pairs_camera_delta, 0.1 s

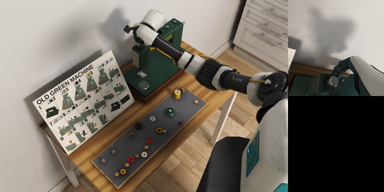R -18 -249 1369, 0 61 79, -37 -74 57, 26, tips 13 27 124, 25 67 125, 7 68 126, -10 42 56, -22 41 51. Base. Camera 1222, 0 -61 -80

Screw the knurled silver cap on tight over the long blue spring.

position x=+0 y=-10 z=-14 rotation rx=-0.1 ry=+0.0 rz=+0.0 grip=+10 thumb thumb_x=+1 thumb_y=-6 thumb_z=+0 index index_x=-1 index_y=+5 index_z=+0 middle middle_x=+0 middle_y=+3 middle_z=+0 ring ring_x=+0 ring_y=-2 ring_z=+5 little little_x=+0 little_y=-1 little_z=+3 | base forward=+0 left=+0 turn_left=+0.0
